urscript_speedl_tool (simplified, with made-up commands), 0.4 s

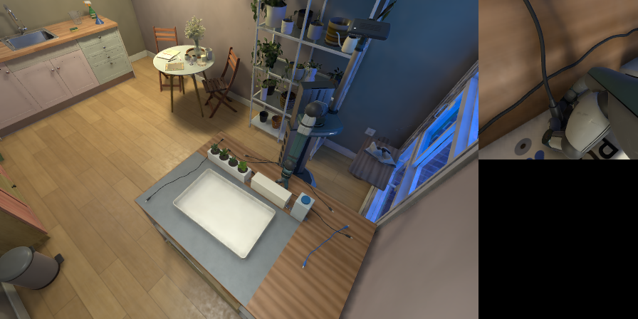R 275 1309 806, -74 67 -9, 63 64 -44, 3, tips 18 31 107, 19 54 108, 7 45 62. Base. Camera 2159, 1 77 63, 100 -2 0

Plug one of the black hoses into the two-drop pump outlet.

speedl(in_tool([0.003, 0.001, -0.002, 0.00, 0.00, 0.00]), a=5)
rq_move(255)
set_thumb([0.001, 0.005, -0.005])
set_index([0.003, -0.005, -0.005])
set_middle([0.000, 0.000, 0.000])
set_base([0.000, 0.000, 0.000])
